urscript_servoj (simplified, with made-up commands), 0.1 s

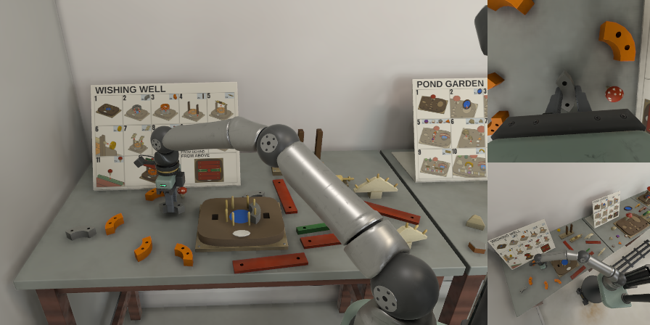R joints 29 62 34 52 -31 74 -23, 710 -180 929, 0 0 -100, 36 -93 0, 25. Torso joints 520. Camera 71 585 1611, 40 -78 -48, -89 -45 -1
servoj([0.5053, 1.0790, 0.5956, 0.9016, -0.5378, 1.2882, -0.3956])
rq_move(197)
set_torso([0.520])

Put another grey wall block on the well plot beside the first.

servoj([0.5031, 1.0690, 0.5970, 0.8885, -0.5316, 1.3101, -0.4010])
rq_move(225)
